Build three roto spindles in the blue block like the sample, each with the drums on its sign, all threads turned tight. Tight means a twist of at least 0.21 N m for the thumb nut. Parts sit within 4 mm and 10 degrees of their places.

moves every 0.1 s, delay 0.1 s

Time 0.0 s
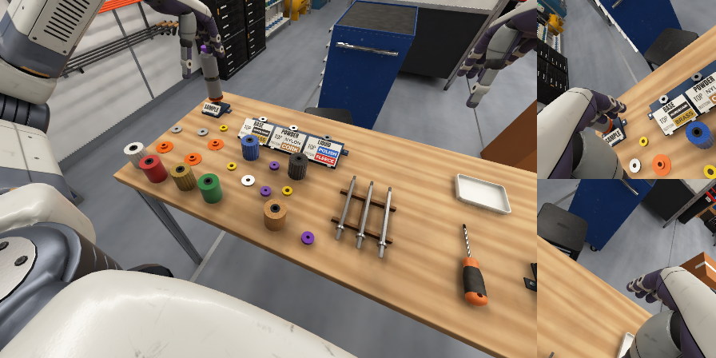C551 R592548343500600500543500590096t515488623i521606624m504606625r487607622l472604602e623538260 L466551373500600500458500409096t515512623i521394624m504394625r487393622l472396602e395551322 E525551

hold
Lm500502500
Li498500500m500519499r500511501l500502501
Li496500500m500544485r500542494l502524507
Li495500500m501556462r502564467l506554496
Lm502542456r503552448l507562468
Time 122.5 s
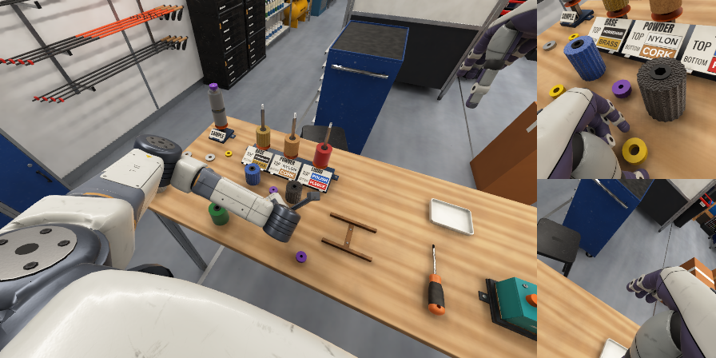C551 R592548343500600500543500590096t515488623i521606624m504606625r487607622l472604602e623538259 L514657341530594516548500412031t515485624i515423625m506456574r490460566l479461560e437588335 E525551

Lt500500501r500500501
L500501500
Lt500499500
Lt500493500i500505500
hold
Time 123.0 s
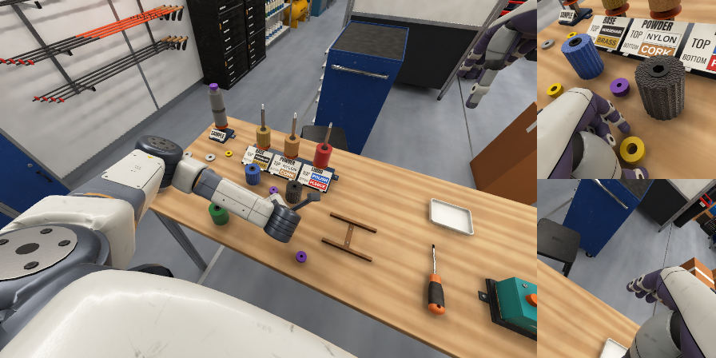C551 R592548343500600500543500590096t515488623i521606624m504606625r487607622l472604602e623538260 L515658341530594516548500412028t515483625i515424625m506456575r490460566l479461560e438589335 E525551

Li500505500
Lt500494500i500505500
Lt499494499i500505500
Lt499493499i500505500
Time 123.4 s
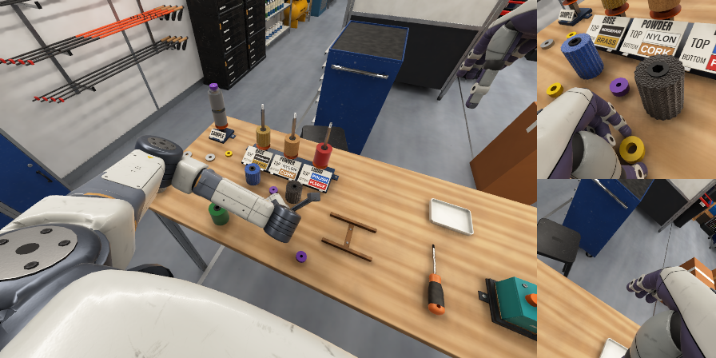C551 R592548343500600500543500590096t515488623i521606624m504606625r487607622l472604602e623538260 L515658341530594516548500412021t516479625i515430626m506456575r490460566l479461560e438589335 E525551

Lt499494499i500506500
Lt499495500i500506500
Lt500496499i500505499m500500499r500500499
Lt500491498i501509497m500500497r500500497l500500498
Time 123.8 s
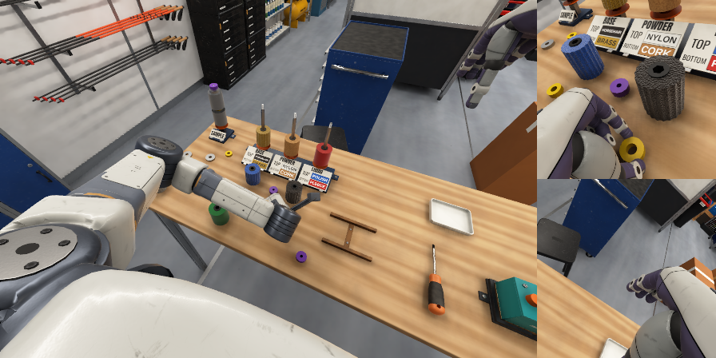C551 R592548343500600500543500590096t515488623i521606624m504606625r487607622l472604602e623538260 L515658342530594517548500412014t515474625i515434626m506456575r490460566l479461560e438589335 E525551

L500501500t501487496i502513495l500500497
L500498500i502512496m500500497r500500497
L500492500t501485496i502513496m500500497r500500497l501500497
L501479502t501490498i501509498m500500497r500500497
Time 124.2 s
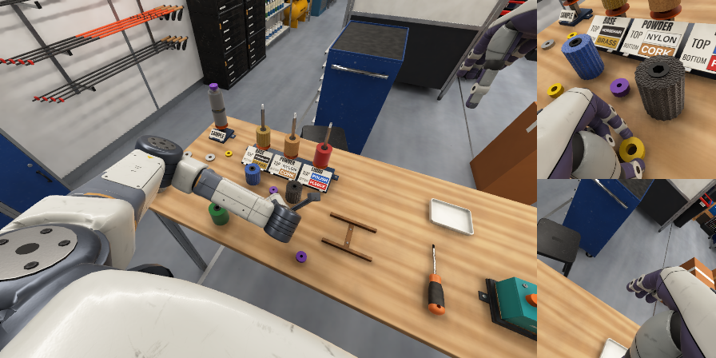C551 R592548343500600500543500590096t515488623i521606624m504606625r487607622l472604602e623538260 L515658341530594516548500412013t515474624i515436625m507456571r490460563l479461557e438589335 E525551

L503466504t500493499i500506499m500500497r500500497l500500498e498484507
L504454507m500500497r500500497l500499498e499477510
L506448509m500500497r499499498e499475510
L507446511t501493499l500499499e501474509
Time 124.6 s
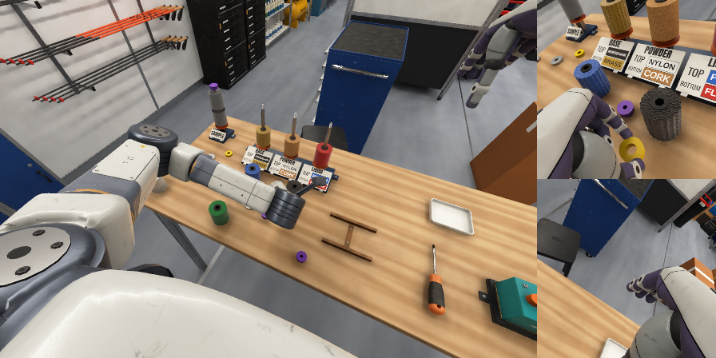C551 R592548343500600500543500590096t515488623i521606624m504606625r487607622l472604602e623538260 L516642344530594517548500412014t515474624i515435626m507456567r491460559l479460554e437583337 E525551

L509447514r499498499l500499499e503474509
L514454522e507476508
L520461530r500499500e512479507
L524466536e516481506
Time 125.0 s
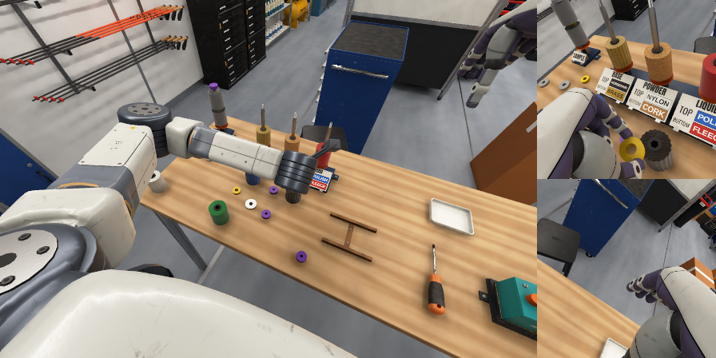C551 R592548343500600500543500590096t515488623i521606624m504606625r487607622l472604602e623538260 L521621351530594516548500412013t515474625i515434626m507456566r490458558l478459553e438572341 E525551

L526469540e517482506
L527470541e521483505
L526470541i501508498e522483504
L526470541e523483503
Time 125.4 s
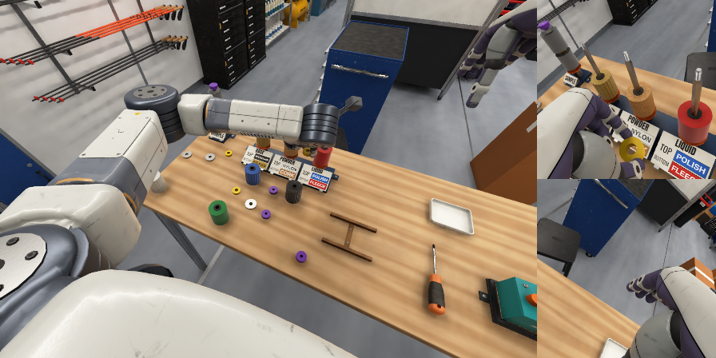C551 R592548343500600500543500590096t515488623i521606624m504606625r487607622l472604602e623538260 L530609366529594516548500412013t515474625i515434626m507456566r490458558l479459553e446564343 E525551

L525471540t501491498i501509498m500500499r500500499e525483502
L524475535t501490497i501510497m500499498l500500499e525485501
L521480528t502489497i502511497r500499498l500499499
L514489517t502488497i502513497m500499498l500499499
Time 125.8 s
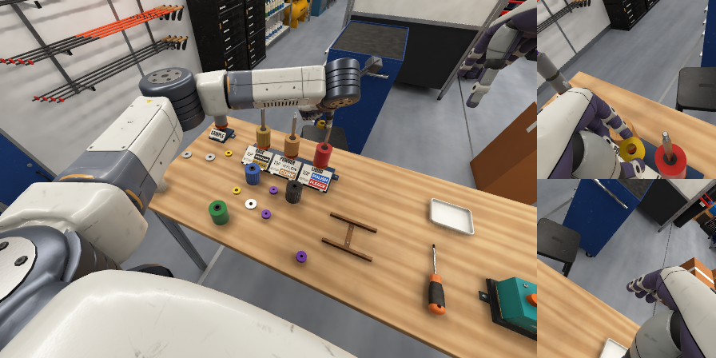C551 R592548343500600500543500590096t515488623i521606624m504606625r487607622l472604602e623537260 L542595384530594516548500412013t515473624i515435625m507455565r490458558l478459552e456556344 E525551

L508495509t502489497i502511497l500499499
Lt501490498i501510498
Lt500494499i501506498
Lm500501501r500500501l501501501
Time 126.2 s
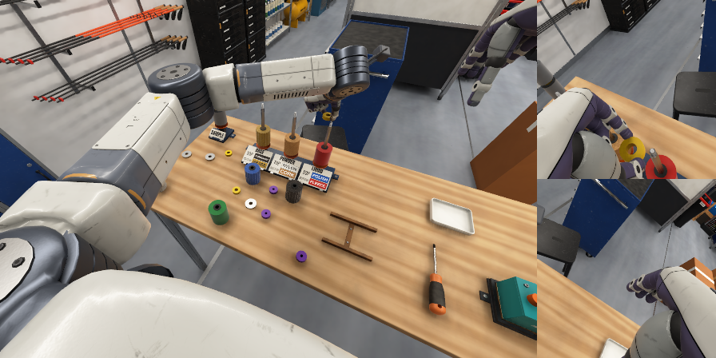C551 R592547343500600500543500590096t515488623i521606624m504606625r487607622l472604602e623538260 L545593387530594516548500412014t516473624i515435626m507455563r490457557l478458551e461555344 E525551

L500501500m500501502r500501501
hold
hold
L504503502
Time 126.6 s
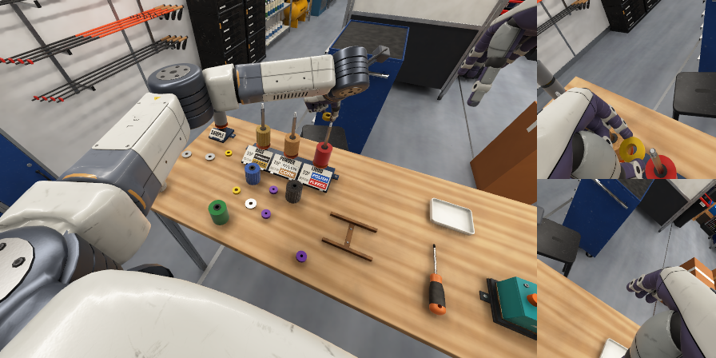C551 R592547343500600500543500590096t515488623i521606624m504606625r487607622l472604602e623538260 L545593387530594516548500412014t515474624i515435625m507456565r490458558l479459552e461555344 E525551

L508506504
L511508505
L512509506
L508510504
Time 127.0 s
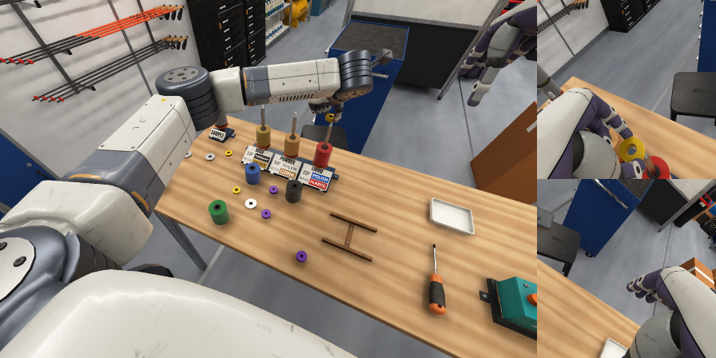C551 R592547343500600500543500590096t515488623i521606624m504606625r487607622l472604602e623538260 L549596389530594516548500412014t515474624i515435625m507456565r490458558l479459552e464556344 E525551

L503512502
L500519500
L500527500e501510499
L500538500
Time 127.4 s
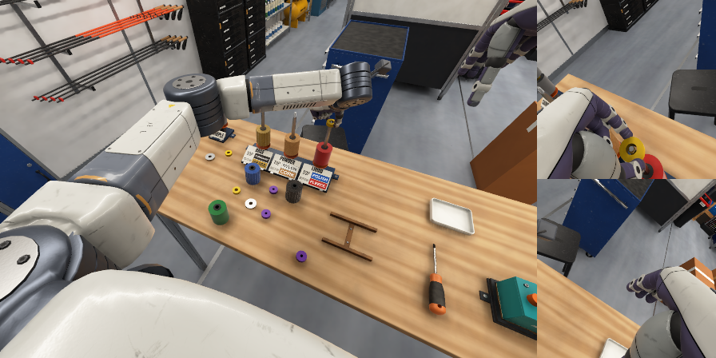C551 R592547343500600500543500590096t515488623i521606624m504606625r487607622l472604602e623538260 L550603390530594516548500412014t515474624i515435625m507456565r490458558l479459552e467559343 E525551

L500545500
L500544500
L500534500
L500522500
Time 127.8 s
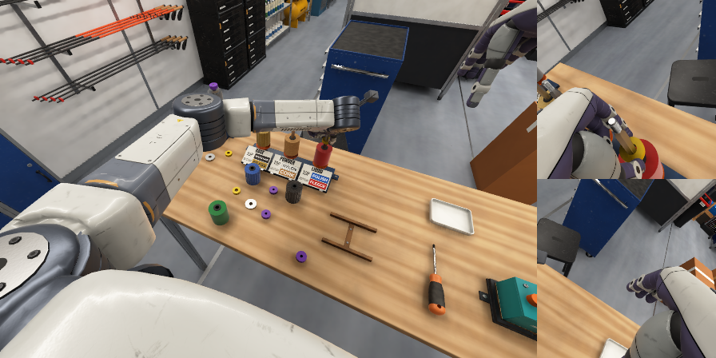C551 R592548343500600500543500590096t515488623i521606624m504606625r487607622l472604602e623538259 L550620390530594516548500412014t515474624i515435625m507456565r490458558l479459552e467567342 E525551

L500510499
L500503499
hold
Lt502493499m500500501r500500501l500500501
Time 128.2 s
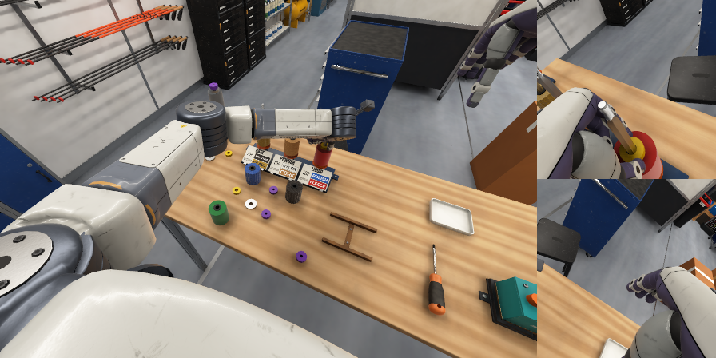C551 R592548343500600500543500590096t515488623i521606624m504606625r487607622l472604602e623538260 L550625390530594516548500412014t515474624i515435625m507456565r490458558l479459552e467571341 E525551

hold
Lt501495499i500505499
Lt500498500i500502500
Lt499501500i500499500m500500499r500500499l500500499
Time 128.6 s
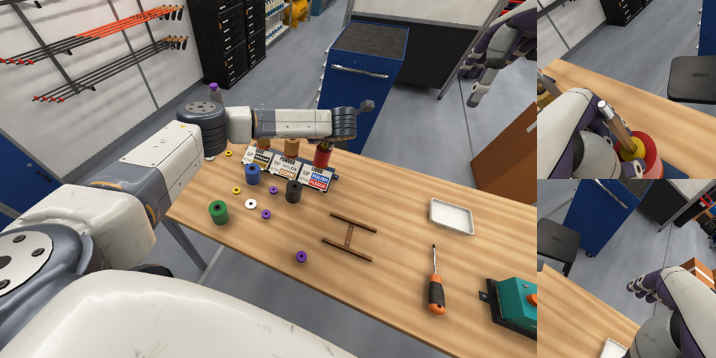C551 R592548343500600500543500590096t515488623i521606624m504606625r487607622l472604602e623538260 L550625390530594516548500412014t516474625i515434625m507456566r490458559l478459553e467571341 E525551

Lt499504500i500497500
Lt499505500i500495500
Lt499509500i500491500m500500502r500501503l501501502
Lt500506500m499500506r500501505l501501504
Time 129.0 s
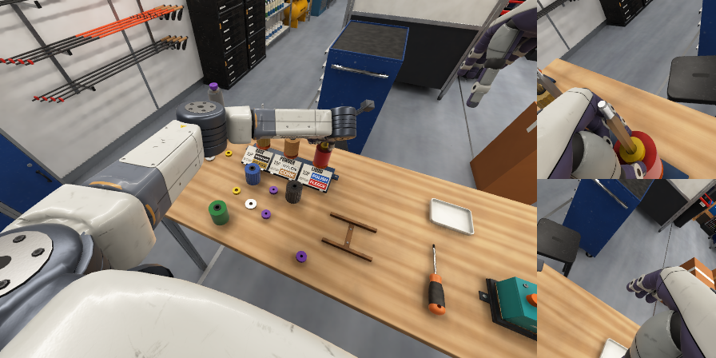C551 R592548343500600500543500590096t515488623i521606624m504606625r487607622l472604602e623538260 L550625390530594516548500412020t515478625i515430626m507456565r490458558l478459552e467571341 E525551

Lm499501507r500501503l500501503
Lm500500506r500500502
Lm500500504r500500502l500500502
hold
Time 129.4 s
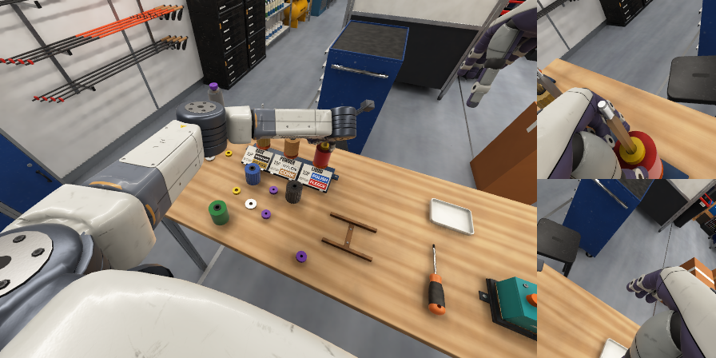C551 R592548343500600500543500590096t515488623i521606624m504606625r487607622l472604602e623538260 L550625390530594516548500412028t515483625i515424626m506457572r490459562l478460556e467571341 E525551

L499499500r500500502
L498496499r500500502l500500502e497496501
L492490496e490492503
L484485492r500500502e480492504
L473487489t500499500e472493505
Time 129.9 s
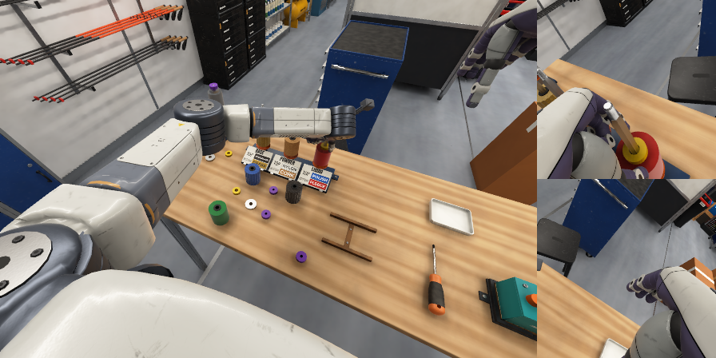C551 R592548343500600500543500590096t515488623i521606624m504606625r487607622l472604602e623538260 L549623389530594517548500412028t515483625i515424626m506456574r490459565l478460559e465569342 E525551

L464493487l501501501
L456503485
L451511484
L448515484
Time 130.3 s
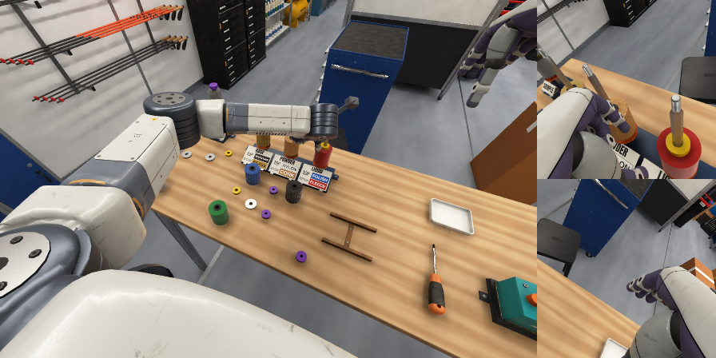C551 R592548343500600500543500590096t515488623i521606624m504606625r487607622l472604602e623538260 L535620384530594517548500412028t515482625i515424626m506456574r490459566l479461560e450568343 E525551

L447515484e447502490
L447515483e448499487
L447514483e450498484
L447515483e450497481
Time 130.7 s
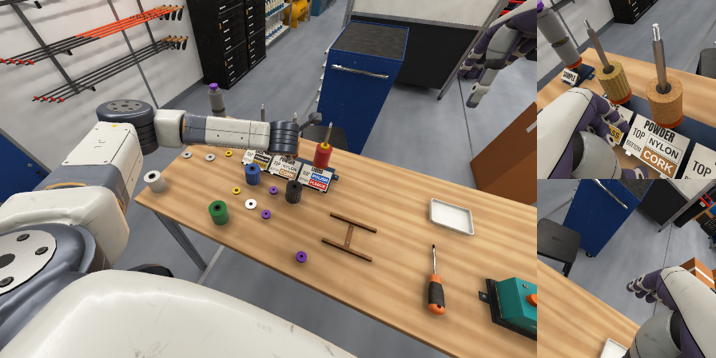C551 R592548343500600500543500590096t515488623i521606624m504606625r487607622l472604602e623538259 L512626377530594517548500412027t515482625i515424626m506456574r490459566l479461560e428570339 E525551

L447515484
L447515484
L448515484
L449519484
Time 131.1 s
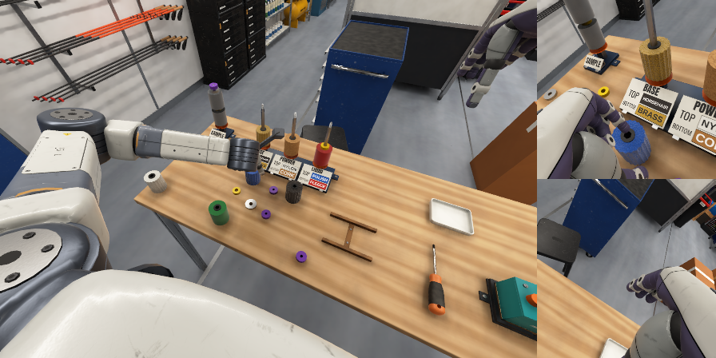C551 R592548343500600500543500590096t515488623i521606624m504606625r487607622l472604602e623538260 L492632370530594517548500412027t515482625i515424626m506456574r490459566l479461560e407568329 E525551

L452523485
L461525488
L472524491
L485518496
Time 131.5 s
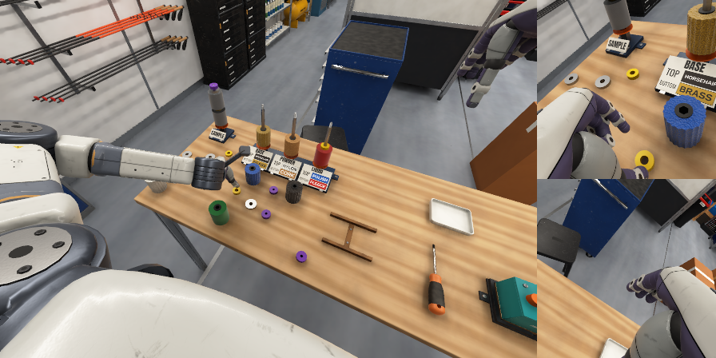C551 R592548343500600500543500590096t515488623i521606624m504606625r487607622l472604602e623538260 L470641363530594517548500412027t515482625i515424626m506456574r490459566l479461560e392566317 E525551

L495510499
L500504501
hold
hold
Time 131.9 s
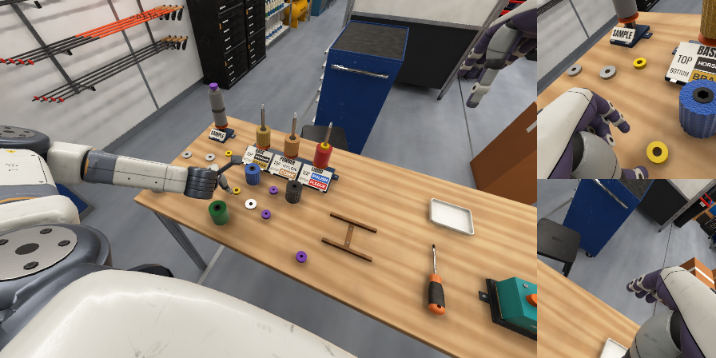C551 R592548343500600500543500590096t515488623i521606624m504606625r487607622l472604602e623538260 L466647362530594516548500412027t515482625i515424626m506456574r490459566l479461560e390567315 E525551

hold
L506508503
L511517506e513508512
L513523507
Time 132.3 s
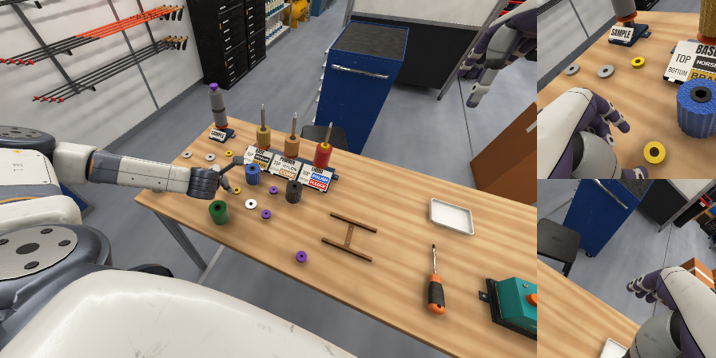C551 R592548343500600500543500590096t515488623i521606624m504606625r487607622l472604602e623538260 L467649363530594516548500412027t515482625i515424626m506456574r490459566l479461560e391567316 E525551

L512522508
L508518505
L505511502
L502505500
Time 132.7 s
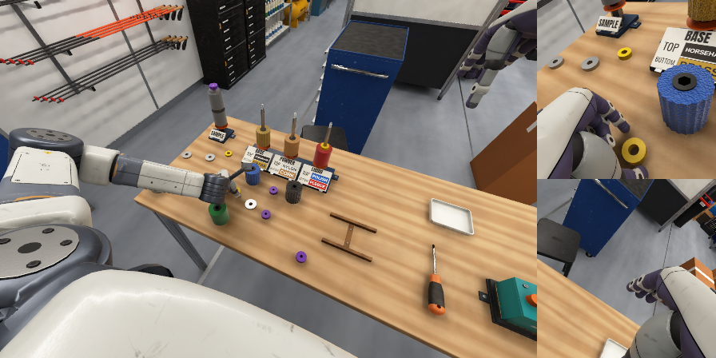C551 R592548343500600500543500590096t515488623i521606624m504606625r487607622l472604602e623538259 L471658366530594516548500412027t515482625i515424626m506456574r490459566l479461560e398573321 E525551

hold
hold
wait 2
Lt499495500i500506500
hold
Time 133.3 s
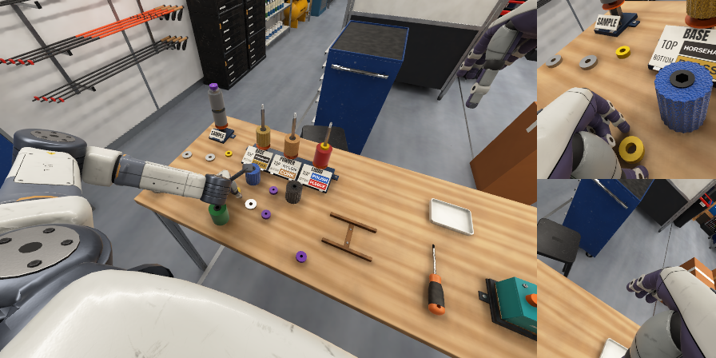C551 R592548343500600500543500590096t515488623i521606624m504606625r487607622l472604602e623538260 L472658366530594516548500412027t515482625i515424626m506456574r490459566l479461560e398573321 E525551

Lt499494500
Lt500494500i500506500
Lt500494500i500506500
Lt500494500i500506500
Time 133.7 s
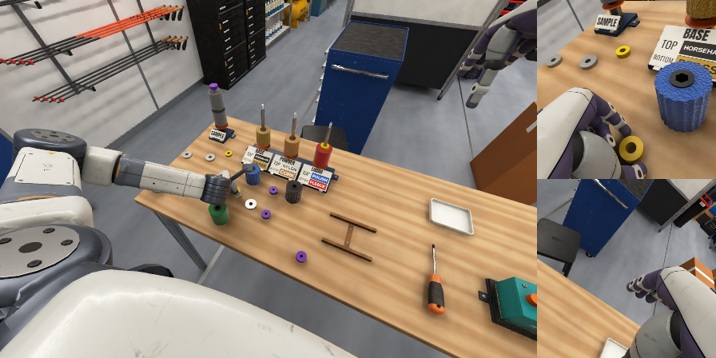C551 R592548343500600500543500590096t515488623i521606624m504606625r487607622l472604602e623538260 L472658366530594516548500412020t515478625i515430626m506456574r490459566l479461560e398573321 E525551

Lt499493500i500506500
Lt499497499i500503499
Lt500492498i501507498m500500499r500500499l500500499
Lt500487496i501511496m500500497r500500497l500500497
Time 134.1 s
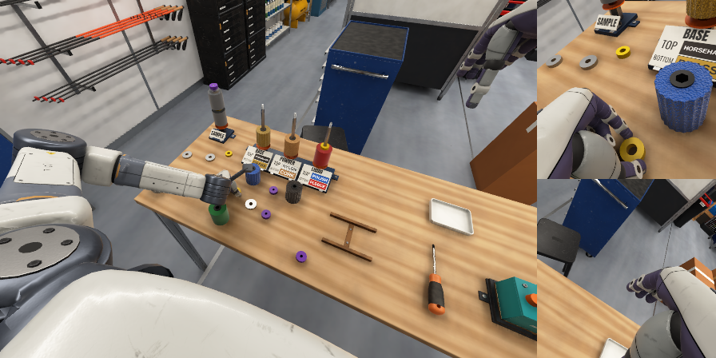C551 R592548343500600500543500590096t515488623i521606624m504606625r487607622l472604602e623538260 L472658366530594516548500412015t516475626i515434626m506456574r490459566l479461560e398573321 E525551

L500500501t501484496i502513496l501500497
L500497501t500487497i501511497m500500497r500500497
L500491501t500492498i501507498m500500497r500500497l501499497
L502477501t501494499i501505499m500500497
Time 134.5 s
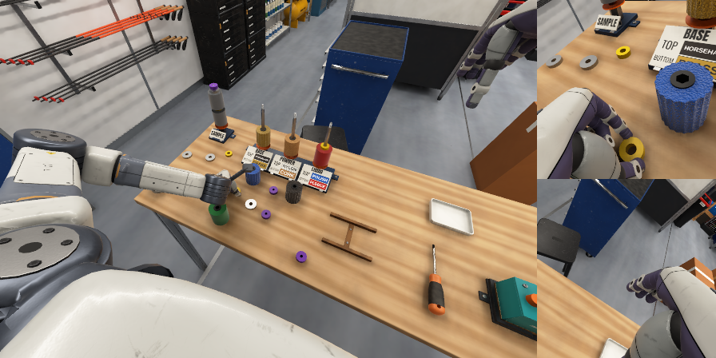C551 R592548343500600500543500590096t515488623i521606624m504606625r487607622l472604602e623538260 L472658366530594516548500412013t515473625i515435625m506456571r490459563l479461557e398573321 E525551

L504463503m500500497r500500497
L507452505i501506499m500500497l500499498e494481500
L509447507r499499498e497480502
L512446509t501493498i501507498
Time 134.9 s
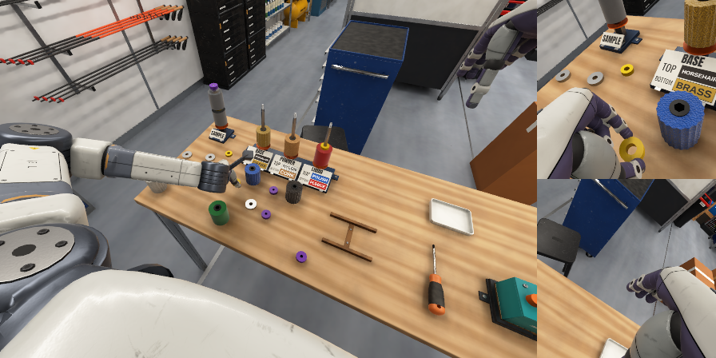C551 R592548343500600500543500590096t515488623i521606624m504606625r487607622l472604602e623538260 L473644367530594517548500412014t515474625i515434626m506456567r491460560l479460554e396568321 E525551

L515449511t501492498i501509498m500500499r499499499l500499499
L522456517t501493498i501507498m500499498r500499498
L530463523i500506499m500500499r500499499
L537468527e531494525
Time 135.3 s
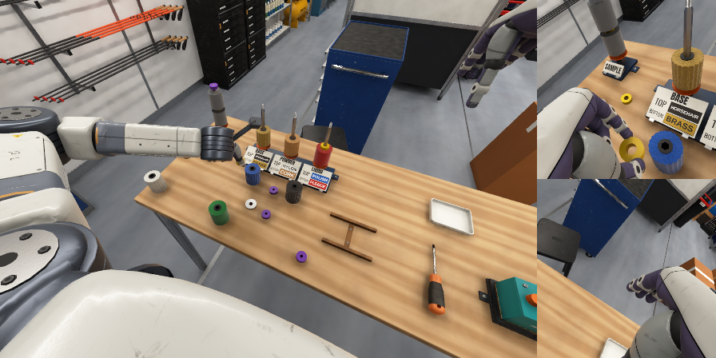C551 R592548343500600500543500590096t515488623i521606624m504606625r487607622l472604602e623538260 L480622372530594517548500412013t515474624i515435625m506456565r490458558l479459553e398562324 E525551

L540470529t501494499m500500501l500501501e536491526
L540471530i501507498
L540470530
L539471529
